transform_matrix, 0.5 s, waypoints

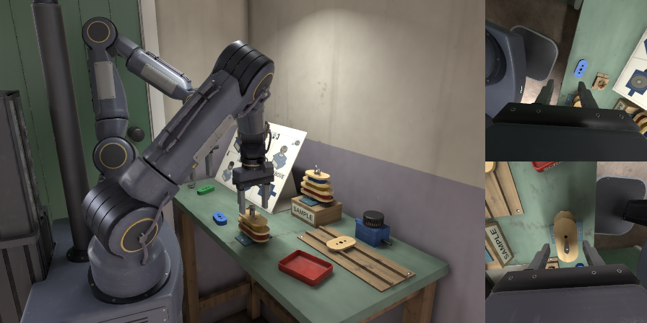R 413 64 102, 0 0 -100, -99 -16 0, 64. L 295 203 175, 0 0 -100, 94 34 0, 47. Base. Camera 68 -819 528, 32 90 -29, 94 -34 -2
right matrix: 0.160 -0.987 0.000 0.413 -0.987 -0.160 0.000 0.064 0.000 0.000 -1.000 0.102; gripper: 0.064
left matrix: -0.335 0.942 0.001 0.295 0.942 0.335 0.000 0.203 -0.001 0.000 -1.000 0.175; gripper: 0.047
base: 0.000 0.000 0.000

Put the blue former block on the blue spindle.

right matrix: -0.393 -0.919 -0.001 0.466 -0.919 0.393 0.000 -0.018 0.001 0.001 -1.000 0.115
left matrix: -0.068 0.998 0.001 0.346 0.998 0.068 0.000 0.213 0.000 0.001 -1.000 0.065; gripper: 0.051
